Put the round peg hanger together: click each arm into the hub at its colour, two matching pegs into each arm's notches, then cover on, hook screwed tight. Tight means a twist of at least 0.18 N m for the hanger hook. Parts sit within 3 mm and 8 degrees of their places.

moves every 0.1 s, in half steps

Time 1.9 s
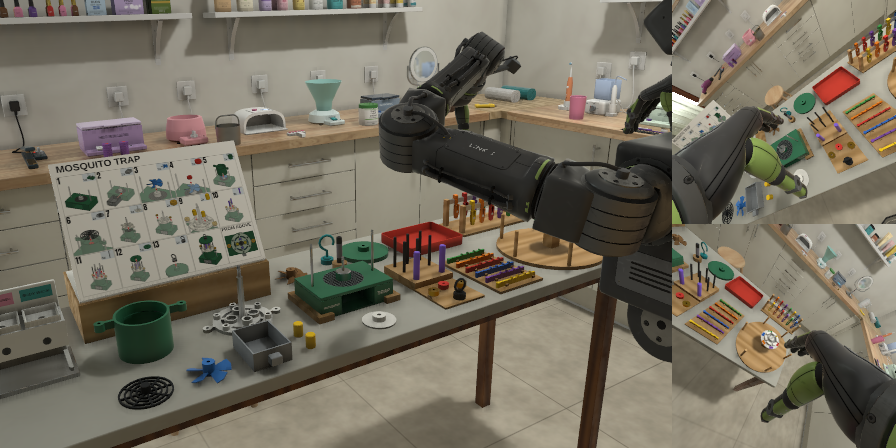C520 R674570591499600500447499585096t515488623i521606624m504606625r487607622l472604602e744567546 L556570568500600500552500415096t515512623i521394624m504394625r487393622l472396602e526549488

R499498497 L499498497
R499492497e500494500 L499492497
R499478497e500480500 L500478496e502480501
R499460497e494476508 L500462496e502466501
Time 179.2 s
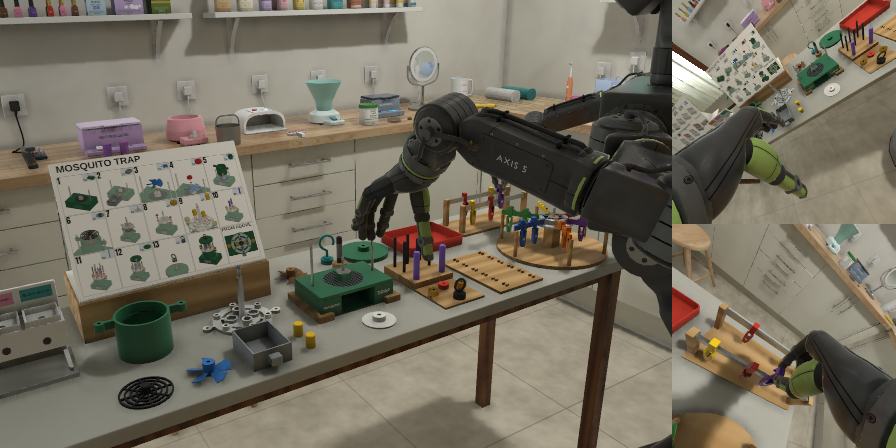C520 R620627701500600501450499587000t515536624i516559626m507544564r490541557l478541551e693555640 L521583465500600501556501417096t515512623i521394624m504394625r487393622l472396602e589555398

R511406485500488500500m500501499r500501499l500501499
R525420467499472501500
R544446444497450500500
R561468421499430499500
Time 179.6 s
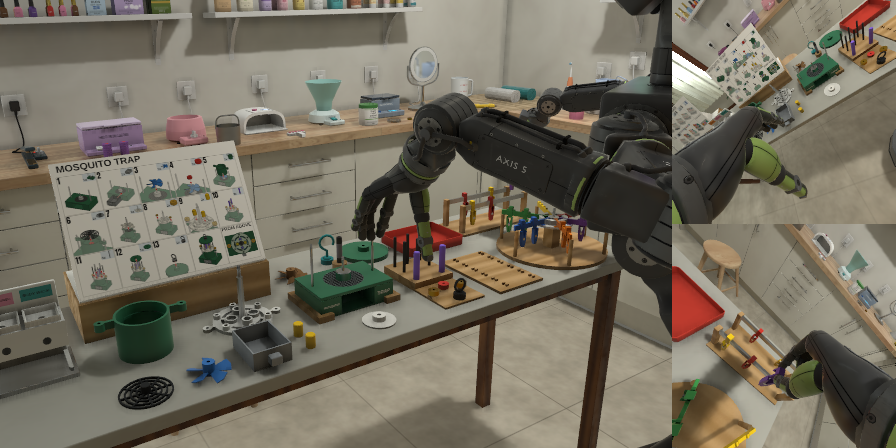C520 R627612692501600501428500570001t515536624i516559626m507545563r490542556l478542551e705553635 L520583465500600501556501417096t515512623i521394624m504394625r487393622l472396602e588555398

R569484412499420501500
R570492411499416501500e573520446
R572498406497412500500e560526450
R577500400497406500500e551528452
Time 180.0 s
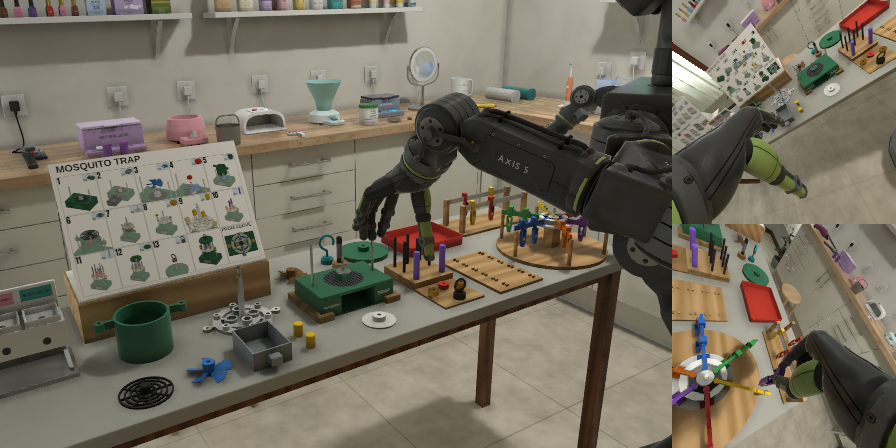C520 R643611672500600501401500514001t515536624i516559626m507545563r490542556l478542551e722558624 L521583465500600501556501417096t515512623i521394624m504394625r487393622l472396602e588555398

R578500395497404500500e541520458
R580502397497404500500e533518462
R580502397496404498500e526514469
R578504398496404498500e523514469
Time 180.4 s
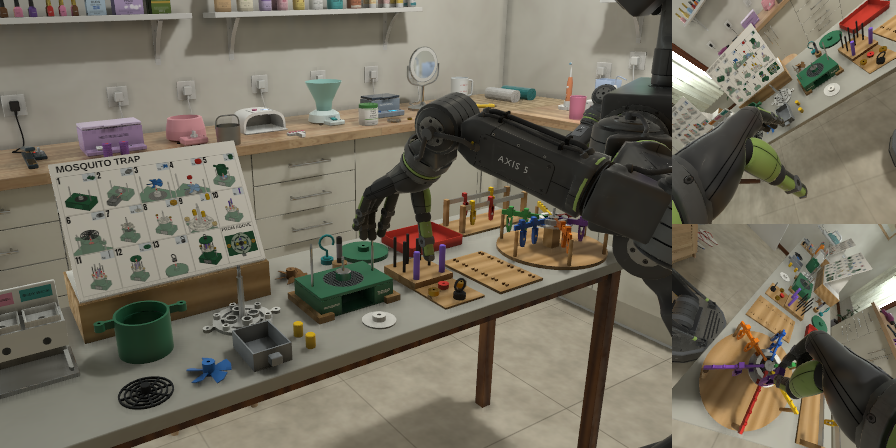C520 R660611650500600502416501446001t515536624i516559626m507545563r490542556l478542551e730562614 L521583465500600501556501417096t515512623i521394624m504394625r487393622l472396602e588555398

R572520409496414498500
R557538428496432498500
R537560454497456497500
R518576478497478497500
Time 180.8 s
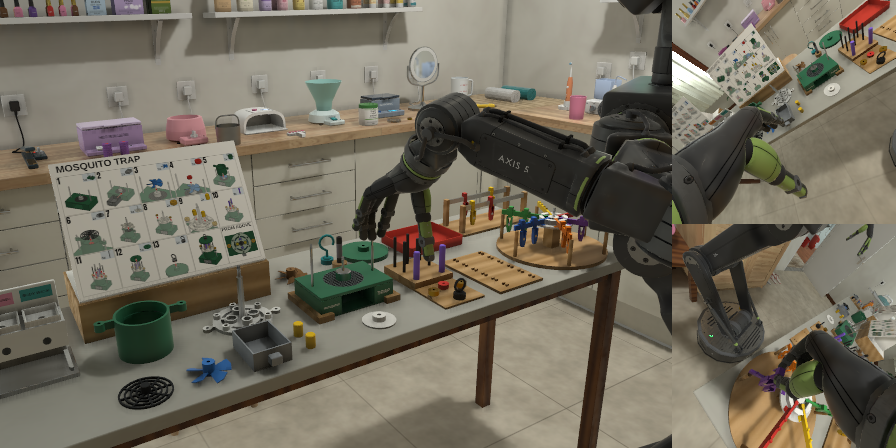C520 R671621637500600501446501416001t515536624i516559626m507545563r490542556l478542551e734563609 L521583464500600501556501417096t515512623i521394624m504394625r487393622l472396602e589555398

R507572493499492499500
R500552500t502511496r499501499
R499530501
R500512500
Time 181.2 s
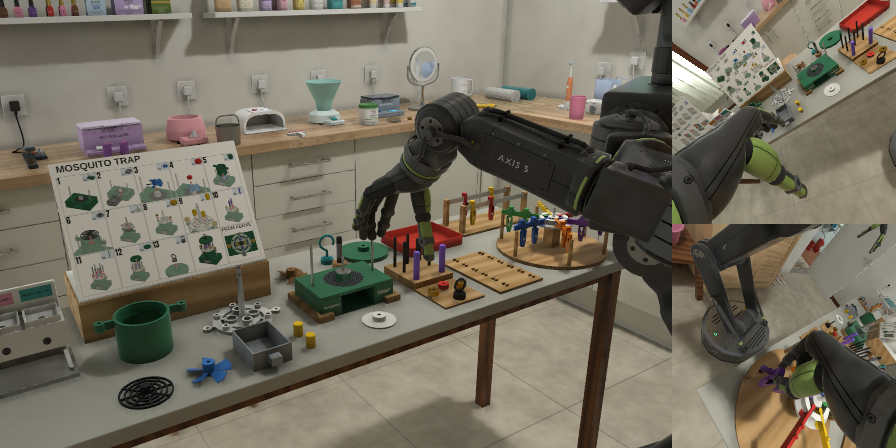C520 R671631636500600501448501415001t515536624i516559626m507545563r490543556l478542551e733562611 L521583465500600501556501417096t515512623i521394624m504394625r487393622l472396602e589555398

hold
hold
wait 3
R497500503
hold
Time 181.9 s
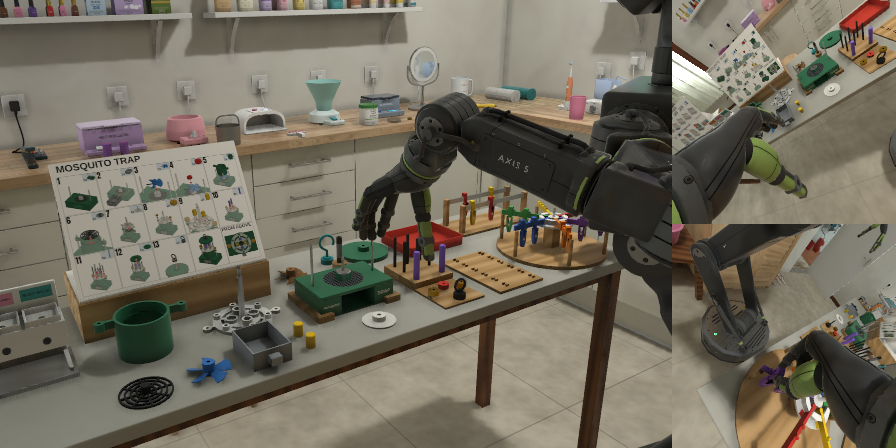C520 R671631636500600501448501415001t515536624i516559626m507545563r490543556l478542550e733562611 L521583465500600501556501417096t515512623i521394624m504394625r487393622l472396602e589555398

hold
R497498500
R496500498497498503500
R493502498496498504500e496510504
R492508497494498505500e497510503
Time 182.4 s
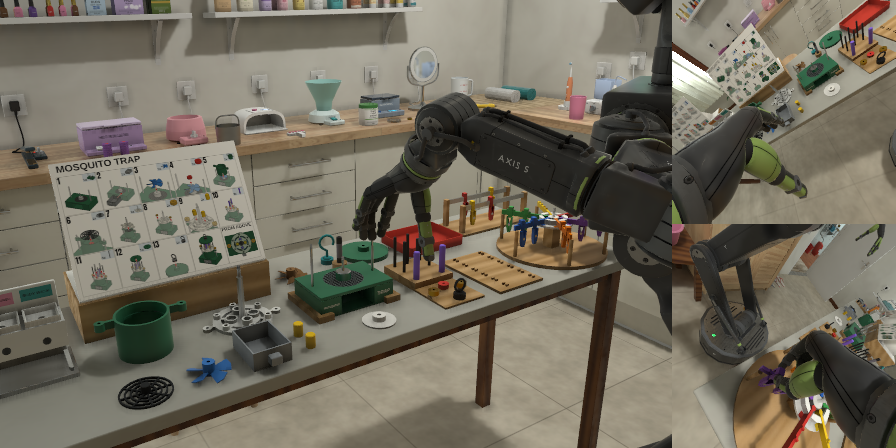C520 R670631636498600499449498414001t515536624i516559626m507545563r490543556l478542550e732563612 L521583464500600501556501417096t515512623i521394624m504394625r487393622l472396602e589555398

R493512498496498504500e495500507
R497514500e494498508
R499514499499500501500
R499514499
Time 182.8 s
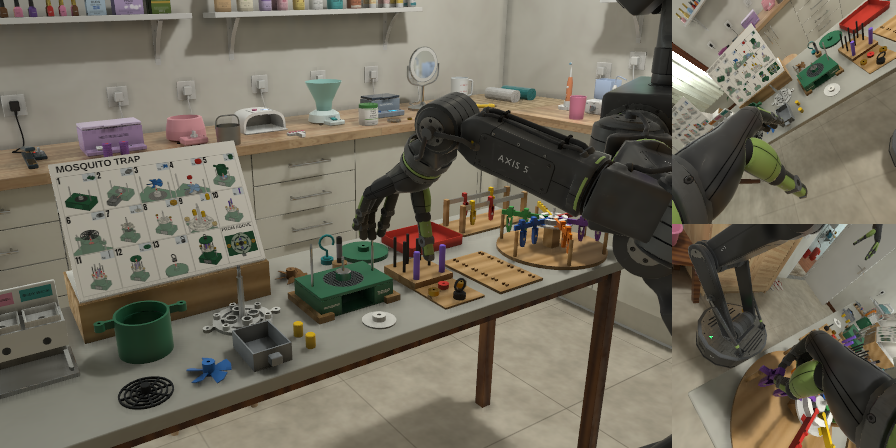C520 R670635635496600497450495414001t515536624i516559626m507545563r490543556l478542550e731563613 L521583465500600501556501417096t515512623i521394624m504394625r487393622l472396602e588555398

R499512501
hold
hold
hold
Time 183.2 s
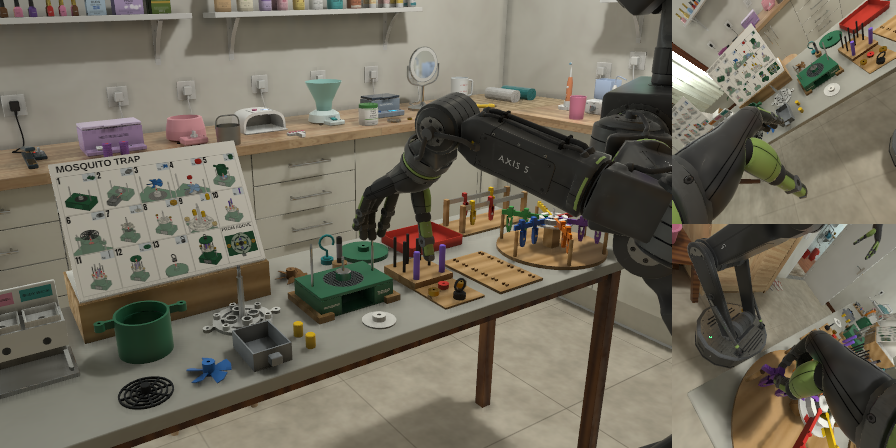C520 R670636635496600497449495414001t515536624i516559626m507545563r490543556l478542550e731563613 L521583464500600501556501417096t515512623i521394624m504394625r487393622l472396602e589555398

Rt502508498i501491497
Rt500503499i500497499
Rt500499500i500501500
Rt500497500i500503500
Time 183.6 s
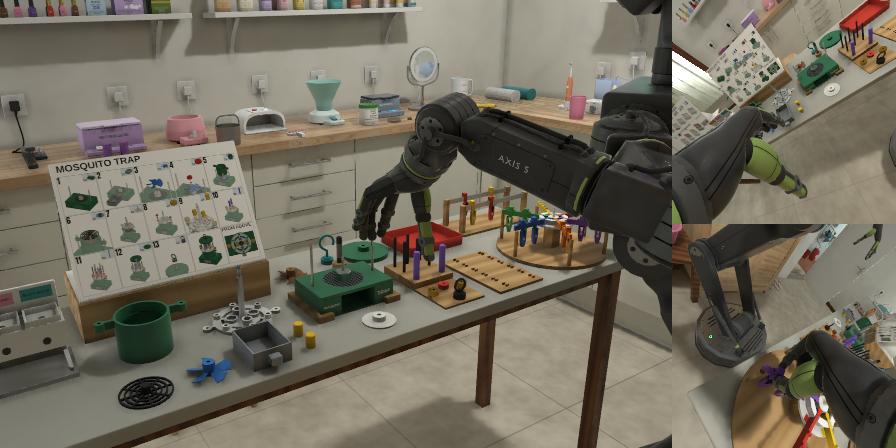C520 R670636635496600497449495414003t516535624i516560626m507545563r490543556l478542550e731563613 L521583464500600501556501417096t515512623i521394624m504394625r487393622l472396602e589555398

Rt500495500i500505500
Rt499493500i499506500m500498503r500498504l500499504
Rt499495500i499504500m500499503r500499503l500499503
Ri499501500m500499508r500498507l501498506
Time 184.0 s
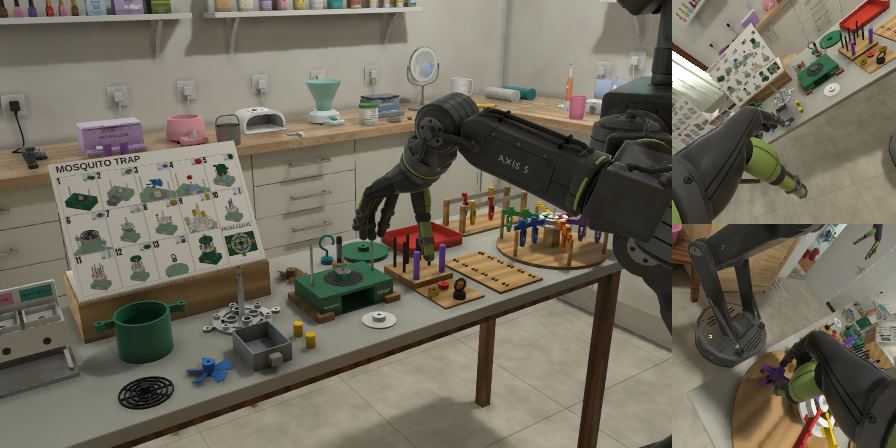C520 R670636636496600497449495414012t515528624i515566626m507544566r490541559l478541553e731563613 L521583465500600501556501417096t515512623i521394624m504394625r487393622l472396602e589555398

R500496500r500499504l500500503
R499484499m500500504l500500503
R497472497m499500502r500500502l500500502
R490476482504500496500m499500502
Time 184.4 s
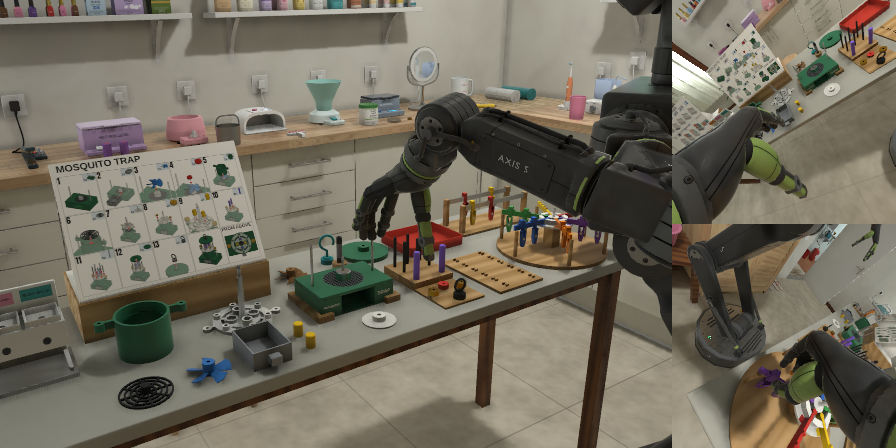C520 R669632635496600497449496414012t515528624i515566626m506543572r490540563l478540558e732563612 L521583465500600501556501417096t515512623i521394624m504394625r487393622l472396602e589555398

R482486468507500493500r500500502
R485502474506500495500m500500502r500500502l501500501
R492514488503500497500
R497518497l501500501
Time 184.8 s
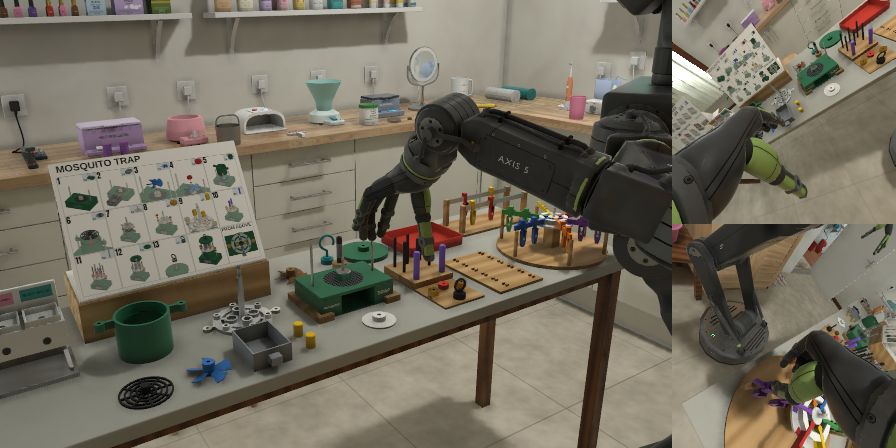C520 R667632630500600502449501414013t515526624i515566626m506543574r490540565l479540559e733563611 L521583464500600501556501417096t515512623i521394624m504394625r487393622l472396602e589555398

R500524500t500502500
Rl500499501
R501522501t499503500
Rt499504500
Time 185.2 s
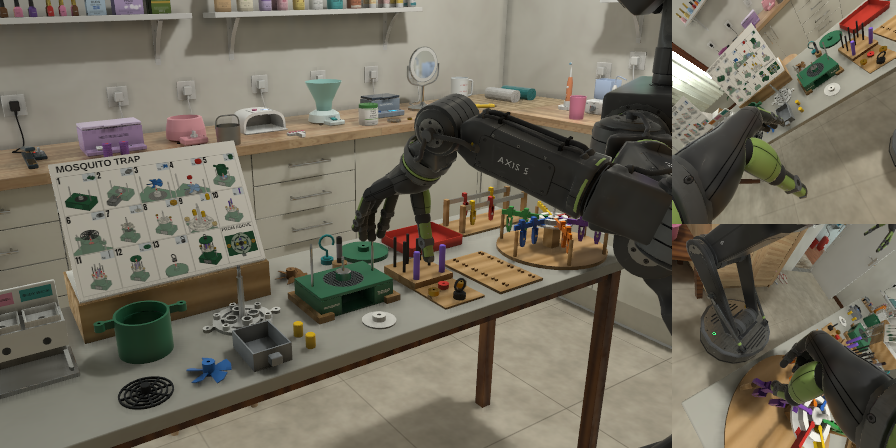C520 R667633630500600503449503414013t516526624i515566626m506543574r490540566l478539560e733562611 L521584464500600501556501417096t515512623i521394624m504394625r487393622l472396602e588555398

hold
R501520501t498505500
R501508501
R500494503
